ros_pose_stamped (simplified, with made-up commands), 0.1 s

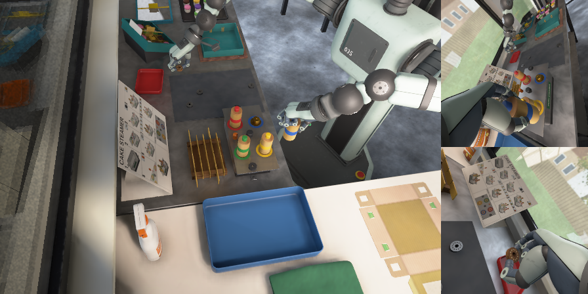R 587 -384 124, 16 -4 -99, 99 3 16, 10, tips 14 23 91, 15 54 92, 5 38 53, -8 36 47. L 471 92 231, 1 0 -100, -47 88 -1, 29, tips 13 -18 104, 19 -60 105, 6 -59 105, -8 -36 47. Base. Camera 968 436 929, -33 -46 -82, -84 54 4
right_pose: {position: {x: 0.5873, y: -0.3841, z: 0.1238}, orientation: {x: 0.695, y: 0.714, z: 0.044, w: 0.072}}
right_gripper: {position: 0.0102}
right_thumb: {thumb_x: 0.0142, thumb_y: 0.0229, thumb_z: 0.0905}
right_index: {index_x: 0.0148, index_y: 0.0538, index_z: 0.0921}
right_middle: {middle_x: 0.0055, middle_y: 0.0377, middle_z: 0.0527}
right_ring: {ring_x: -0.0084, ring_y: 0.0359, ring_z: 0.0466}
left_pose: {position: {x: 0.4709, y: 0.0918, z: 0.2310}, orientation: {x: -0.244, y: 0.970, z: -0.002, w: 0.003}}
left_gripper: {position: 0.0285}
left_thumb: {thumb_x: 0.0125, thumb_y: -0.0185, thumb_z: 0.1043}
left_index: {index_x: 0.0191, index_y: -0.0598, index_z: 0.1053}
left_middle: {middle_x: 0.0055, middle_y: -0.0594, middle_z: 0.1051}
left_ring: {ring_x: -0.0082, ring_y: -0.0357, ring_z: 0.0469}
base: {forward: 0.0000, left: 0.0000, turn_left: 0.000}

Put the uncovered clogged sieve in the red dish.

right_pose: {position: {x: 0.6128, y: -0.4328, z: 0.1077}, orientation: {x: 0.765, y: 0.636, z: 0.052, w: 0.092}}
right_gripper: {position: 0.0000}
right_thumb: {thumb_x: 0.0144, thumb_y: 0.0289, thumb_z: 0.0875}
right_index: {index_x: 0.0166, index_y: 0.0446, index_z: 0.0880}
right_middle: {middle_x: 0.0055, middle_y: 0.0375, middle_z: 0.0531}
right_ring: {ring_x: -0.0084, ring_y: 0.0360, ring_z: 0.0466}
left_pose: {position: {x: 0.4709, y: 0.0917, z: 0.2314}, orientation: {x: -0.244, y: 0.970, z: -0.002, w: 0.003}}
left_gripper: {position: 0.0136}
left_thumb: {thumb_x: 0.0155, thumb_y: -0.0461, thumb_z: 0.0944}
left_index: {index_x: 0.0175, index_y: -0.0445, index_z: 0.1006}
left_middle: {middle_x: 0.0051, middle_y: -0.0464, middle_z: 0.1002}
left_ring: {ring_x: -0.0081, ring_y: -0.0353, ring_z: 0.0472}
